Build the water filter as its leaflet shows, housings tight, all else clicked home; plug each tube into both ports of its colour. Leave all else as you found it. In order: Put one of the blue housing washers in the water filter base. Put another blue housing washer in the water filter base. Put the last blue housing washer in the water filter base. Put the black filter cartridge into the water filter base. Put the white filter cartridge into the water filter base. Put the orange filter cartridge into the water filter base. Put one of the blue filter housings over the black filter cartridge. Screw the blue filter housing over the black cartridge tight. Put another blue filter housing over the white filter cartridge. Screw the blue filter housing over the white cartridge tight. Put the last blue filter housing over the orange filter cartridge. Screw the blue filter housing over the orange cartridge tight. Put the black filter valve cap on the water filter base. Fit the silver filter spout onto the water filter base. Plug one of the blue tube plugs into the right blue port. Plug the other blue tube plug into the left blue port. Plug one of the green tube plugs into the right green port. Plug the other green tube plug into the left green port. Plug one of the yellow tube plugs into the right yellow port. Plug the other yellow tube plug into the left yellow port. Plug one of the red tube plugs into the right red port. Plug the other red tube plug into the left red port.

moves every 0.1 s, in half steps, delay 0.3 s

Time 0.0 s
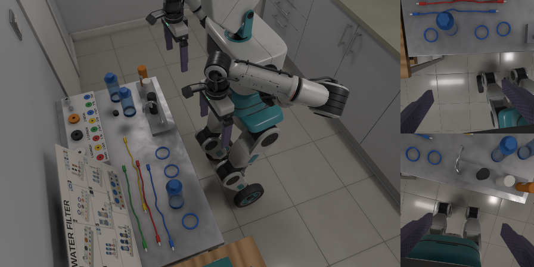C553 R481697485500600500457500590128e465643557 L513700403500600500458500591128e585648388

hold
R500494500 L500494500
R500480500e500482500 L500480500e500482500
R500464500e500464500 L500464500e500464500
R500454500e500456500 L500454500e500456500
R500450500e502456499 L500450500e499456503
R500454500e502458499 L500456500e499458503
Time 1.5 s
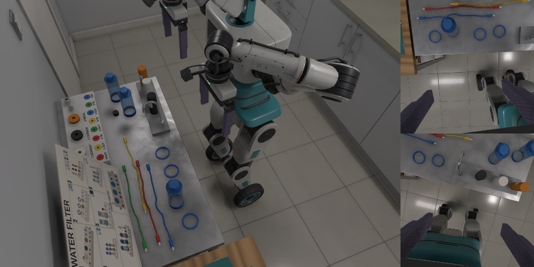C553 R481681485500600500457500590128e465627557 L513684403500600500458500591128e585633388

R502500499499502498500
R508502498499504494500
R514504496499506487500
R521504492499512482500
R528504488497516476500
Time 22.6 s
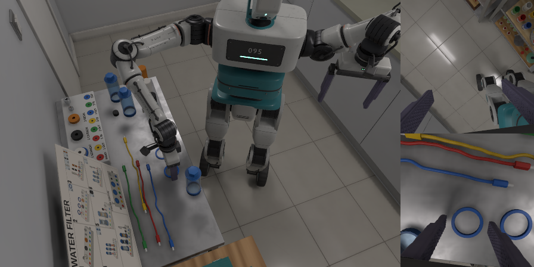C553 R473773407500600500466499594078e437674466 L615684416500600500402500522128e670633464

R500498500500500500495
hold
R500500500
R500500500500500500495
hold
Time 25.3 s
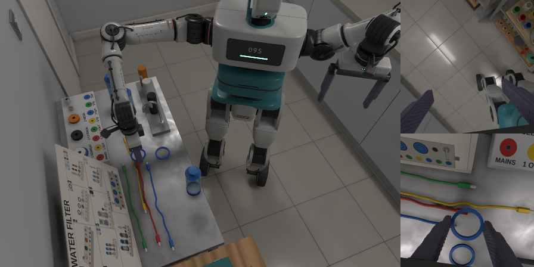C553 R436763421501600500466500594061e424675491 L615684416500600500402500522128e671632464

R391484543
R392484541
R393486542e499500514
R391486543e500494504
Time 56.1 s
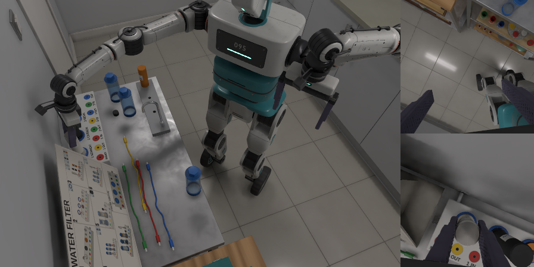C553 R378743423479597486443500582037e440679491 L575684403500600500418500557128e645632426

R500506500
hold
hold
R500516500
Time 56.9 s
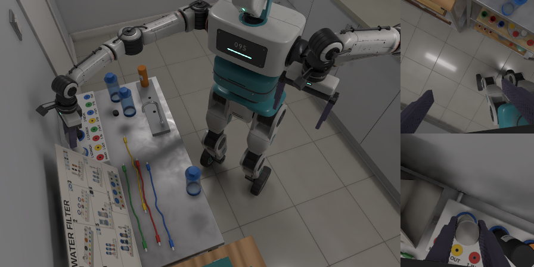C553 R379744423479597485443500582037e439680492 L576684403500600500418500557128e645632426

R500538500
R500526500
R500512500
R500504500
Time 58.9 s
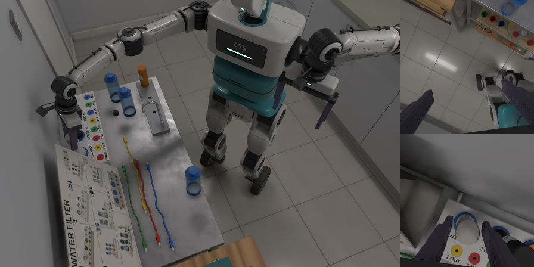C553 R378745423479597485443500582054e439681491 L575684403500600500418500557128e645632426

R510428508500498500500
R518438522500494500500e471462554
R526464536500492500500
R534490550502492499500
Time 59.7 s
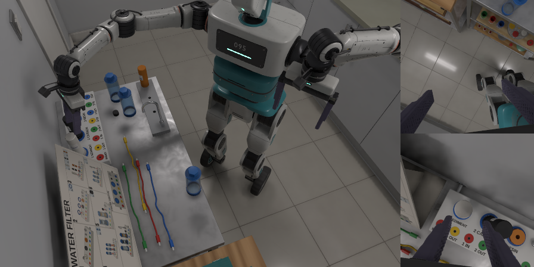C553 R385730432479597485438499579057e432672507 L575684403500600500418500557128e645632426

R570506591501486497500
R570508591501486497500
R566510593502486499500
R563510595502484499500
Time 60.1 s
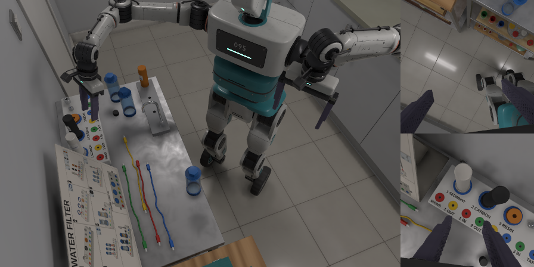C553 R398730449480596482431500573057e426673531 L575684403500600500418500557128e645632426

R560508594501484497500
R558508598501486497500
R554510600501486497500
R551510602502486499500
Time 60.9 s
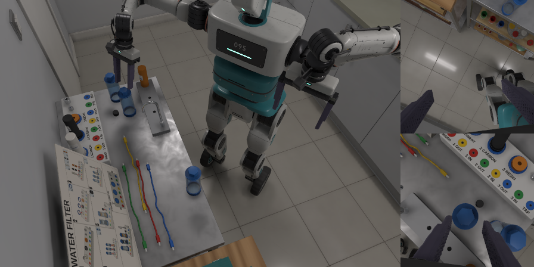C553 R424734491484596478417500556057e438682577 L575684403500600500418500557128e645632426

R538510608502486499500
R530506582502488499500e594536554
R514504540
hold
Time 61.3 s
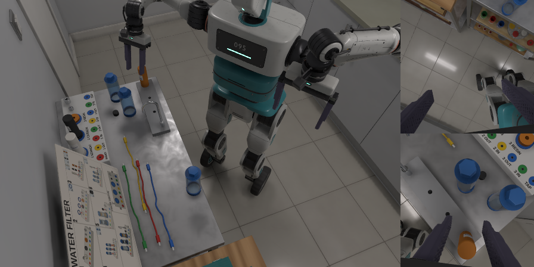C553 R433736514488596477412500547057e458691598 L575684403500600500418500557128e645632426

hold
hold
hold
R500528500
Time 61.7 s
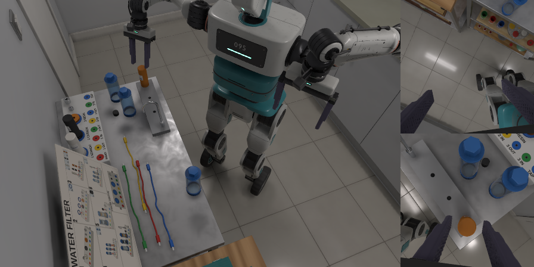C553 R436737522489597476410500543057e471696604 L575684403500600500418500557128e645632426

R499558498
R500566500e518504508
R500558500e516506507
R498538501499500503500
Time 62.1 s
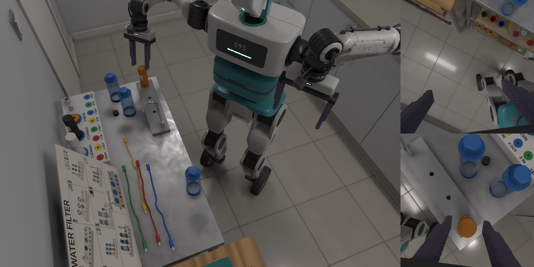C553 R436741522489597477410500543057e471695605 L575684403500600500418500557128e645632426

R498518501
hold
hold
R500500500500500500460
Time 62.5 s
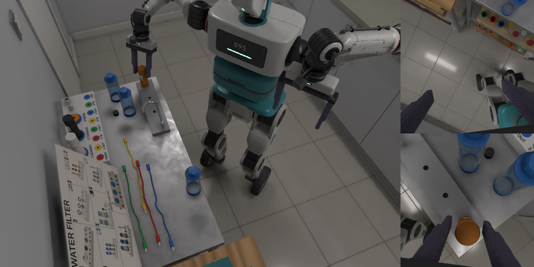C553 R436752522489597477410500543057e474696606 L575684403500600500418500557128e645632426

R500500500500500500460
R500500500500500500460
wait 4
R500500500500500500460
R500500500500500500490
R500500500500500500490
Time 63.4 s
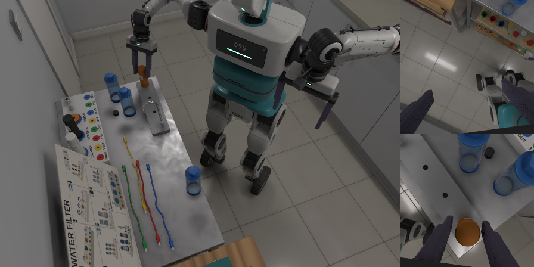C553 R436752522488597477410500543043e474696606 L575684403500600500418500557128e645632426

R500500500500500500490
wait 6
R500480500
R500456500
R498428497e479504492
R494408490e456500480
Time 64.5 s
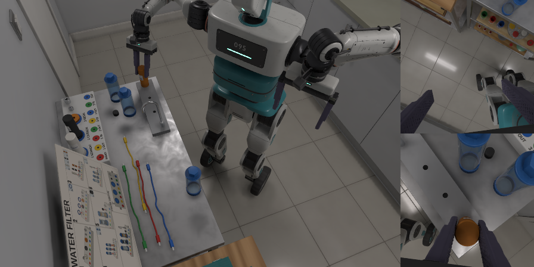C553 R436752522489597477410500543038e474696606 L575684403500600500418500557128e645632426

R475412469e426480465
R454428441e400466445
R441446423e398460433
R437460416e409462428
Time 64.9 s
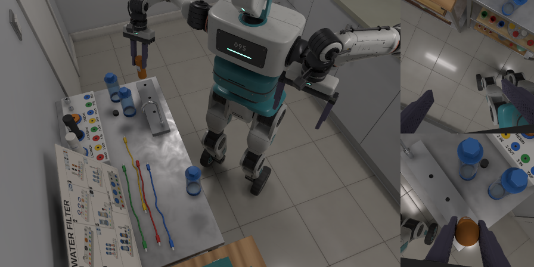C553 R435735521488597477410500543038e469696604 L576684403500600500418500557128e645632426

R432466417
R431470418
R426474418
R422478423
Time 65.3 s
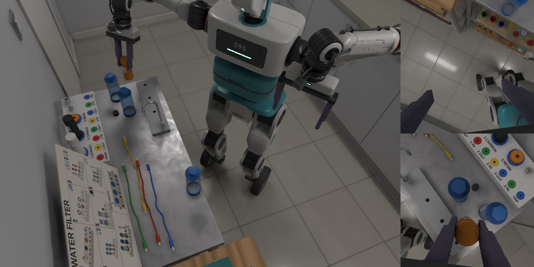C553 R422724504489597477410500543038e448687590 L575684403500600500418500557128e645632427

R414482430
R409484435e468476426
R404490443e473472423
R398494449
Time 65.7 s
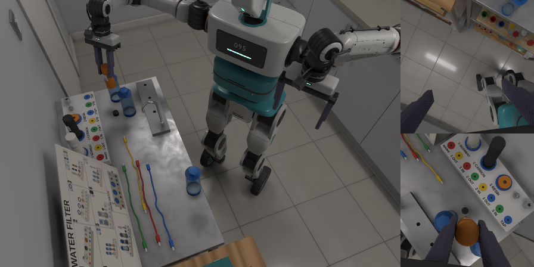C553 R405719486490597477410501543038e435680571 L575684403500600500418500557128e645632427

R394502458
R395518464
R406544470
R420568475
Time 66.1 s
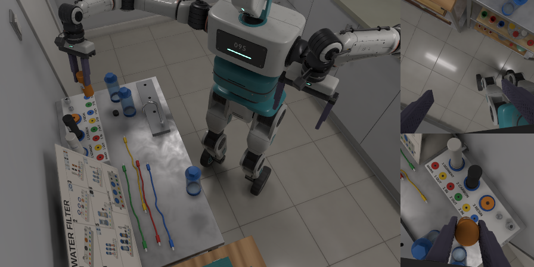C553 R385717474490597477410501543038e428675553 L575684403500600500418500557128e645632427

R444590487
R467598496
R485564502
hold
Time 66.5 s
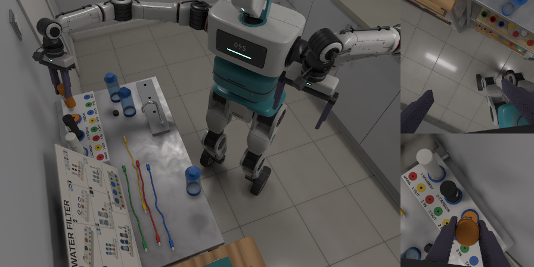C553 R366728467490597477410501543038e426675536 L575684403500600500418500557128e645632427

R499500503
hold
R499502503
R499508503
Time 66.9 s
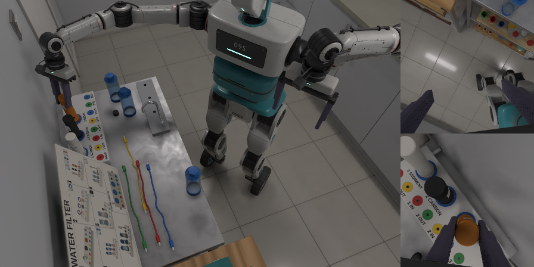C553 R364739466489597476410500543038e426680534 L575684403500600500418500557128e645632427

R501514502
R500520500
R500520500e501500502
R500512500
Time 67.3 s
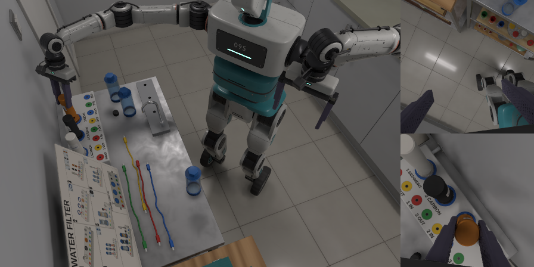C553 R363740467489597477410500543038e426681534 L575684403500600500418500557128e645632427

hold
hold
hold
R498514501
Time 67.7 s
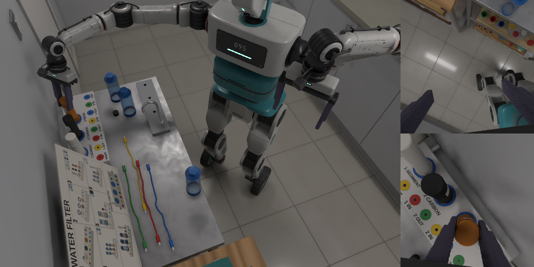C553 R364743467489596476410500543038e426681534 L576684403500600500418500557128e645632427

R498524501
R498530501
R498538501
R498538501
R498534501
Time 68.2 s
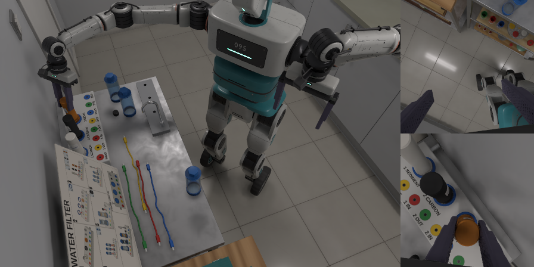C553 R364744467489596476410500543038e426681534 L576684403500600500418500557128e645632427

R498524501
R498510501
R499500503
R499494503
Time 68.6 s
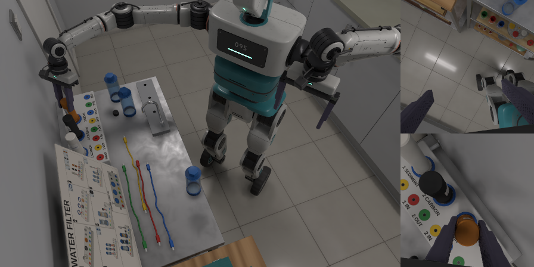C553 R364745467488596476410500543038e426682534 L576684403500600500418500557128e645632426

R499492503
R500492500500500500500
hold
hold
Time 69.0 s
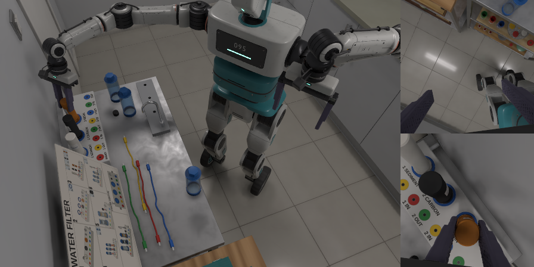C553 R364745467489596476410500543038e426682535 L575684403500600500418500557128e645632427

R501492502500500500516
hold
hold
hold
hold
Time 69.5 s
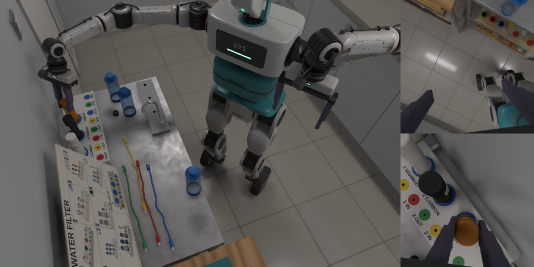C553 R363745467489596476410501543038e426682535 L575684403500600500418500557128e645632427

hold
hold
R500502500
hold
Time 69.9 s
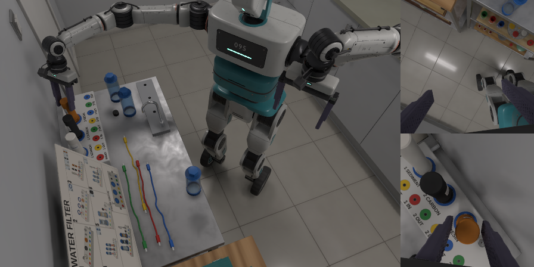C553 R363744467489596476410501543054e426682535 L576684403500600500418500557128e645632427

hold
hold
R500470500
R503438501500500500497
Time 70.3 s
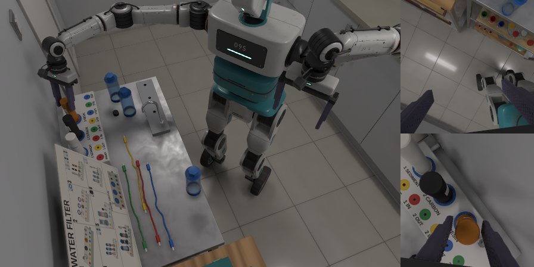C553 R363744467489596476410500543054e426682534 L575684403500600500418500557128e645632427

R513428506503498501500
R531438517506494499500
R561462533508492498500e503484556
R590486547510488497500e508496584
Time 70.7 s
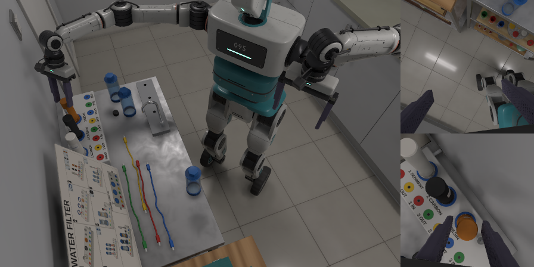C553 R364736467489596476410500543054e426680534 L575684403500600500418500557128e645632427

R602500556511486496500e512504583
R605504556510488494500
R606504554510488494500
R606502554510488494500
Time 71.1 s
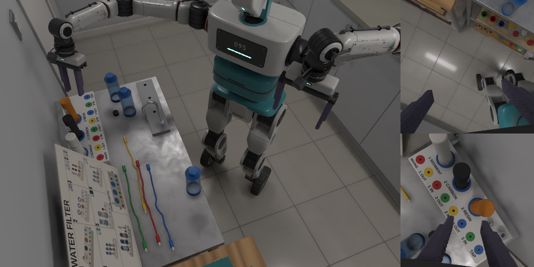C553 R379728475491598482407498536051e427676546 L576684403500600500418500557128e645632426

R607504555512486493500
R607504555512486493500
R606504554510488494500
R604504555510488494500
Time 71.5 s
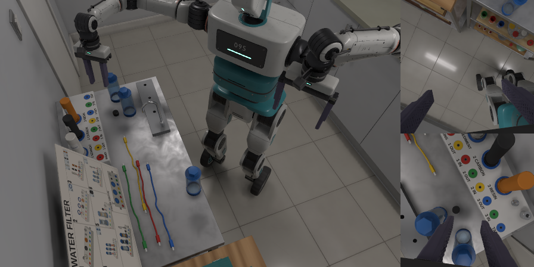C553 R402729487494599488404498527051e430679562 L575684403500600500418500557128e645632427

R605504556513488495500
R598502552511488496500
R562502531507492496500
R523502512
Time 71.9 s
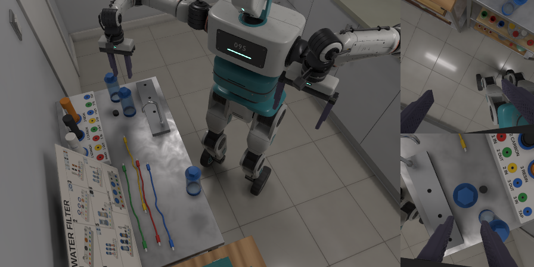C553 R425730499498600496402498518051e435681573 L575684403500600500418500557128e645632427

hold
hold
B501500500
B510500500
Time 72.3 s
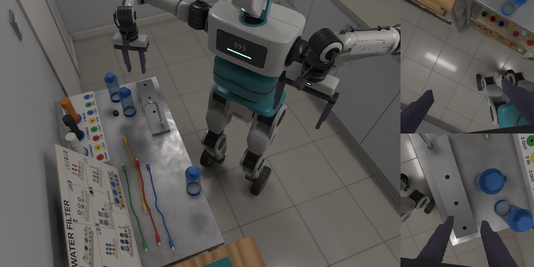C553 R435730505499600500401499513051e438682578 L575684403500600500418500557128e645632427

R499500498 B524500500
B539500500
B546500500
B544500500
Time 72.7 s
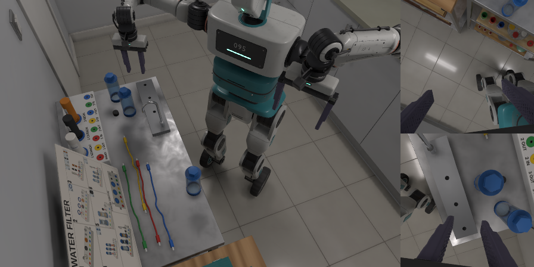C553 R434730503499600500401499513051e437682576 L574683401500600499418500557128e644632425

B533500500
B517500500
hold
hold
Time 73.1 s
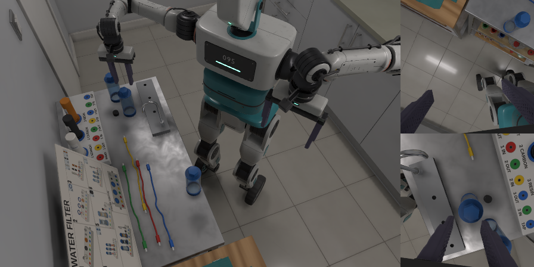C553 R423730487500600500401499513051e427682561 L563684384501600500418500557128e634632410

hold
hold
hold
hold
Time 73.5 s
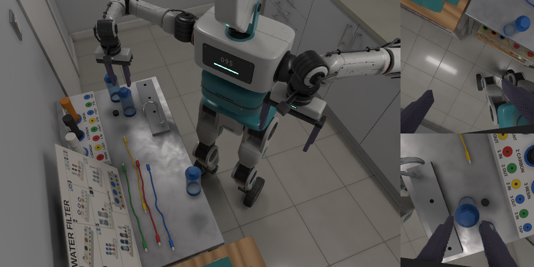C553 R422730485499600500401499513051e424682557 L562684383500600500418500557128e631632407

R500522500500496500500
R500546500499494498500
R501552502499494498500
R501546502
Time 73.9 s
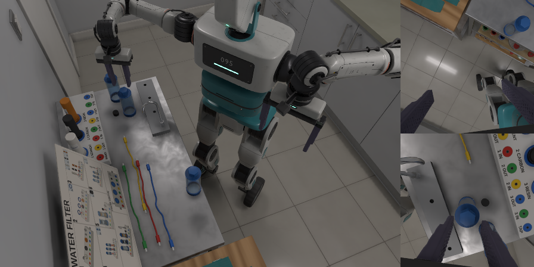C553 R422730485499600500401499513051e425682558 L562684383500600500418500557128e632632407

R500530500
R499514498
R500504500
hold
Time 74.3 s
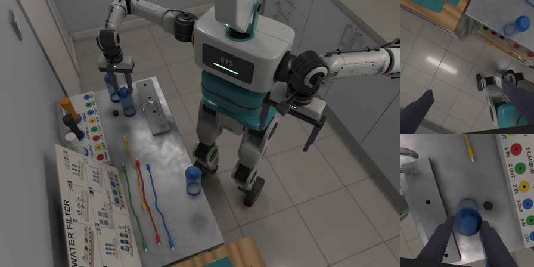C553 R422741485500600500400500509051e426683560 L562684383500600500418500557128e632632407

hold
R500500500500500500460
R500500500500500500460
R500500500500500500460
hold
R500500500500500500460
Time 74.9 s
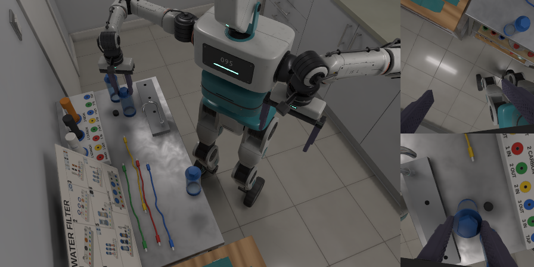C553 R422742485500600500400500509051e426683560 L562684383500600500418500557128e632632407

R500500500500500500490
R500500500500500500490
R500500500500500500490
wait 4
R492468491500496500500
R483436480500490500500
R470420464500486500500
